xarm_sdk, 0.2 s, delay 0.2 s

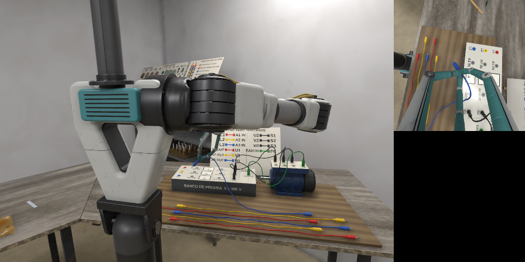R 548 -40 1111, 2 45 -89, 94 -31 -13, 0, tips 0 0 197, 4 4 201, -5 4 201. Base. Camera -462 -307 1461, 94 26 -21, 26 -97 -3
arm.set_servo_cartesian([547.7, -40.1, 1110.7, -171.4, -25.3, 68.3])
arm.set_gripper_position(0)
arm.move_thumb(0.0, 0.5, 197.3)
arm.move_index(4.0, 4.1, 201.5)
arm.move_middle(-4.7, 3.8, 201.0)
base.move(0.0, 0.0, 0.0)

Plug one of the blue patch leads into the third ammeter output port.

arm.set_servo_cartesian([561.8, -78.9, 1129.3, -187.1, -21.8, 90.2])
arm.set_gripper_position(299)
arm.move_thumb(0.0, 26.2, 185.0)
arm.move_index(-37.1, -21.4, 175.1)
arm.move_middle(35.6, -20.4, 175.7)
base.move(0.0, 0.1, 0.0)
